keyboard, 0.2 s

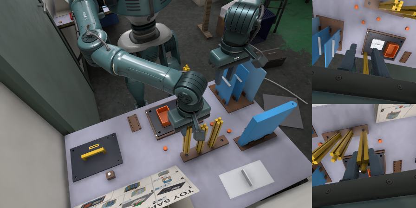R 48 538 273, 0 100 -1, -92 0 -40, 20. L 176 465 416, 0 100 0, -93 0 -36, 32. Base. Camera 768, -8 81 58, 100 10 0

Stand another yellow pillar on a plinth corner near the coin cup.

R> a21 r3 w21 q10 x20
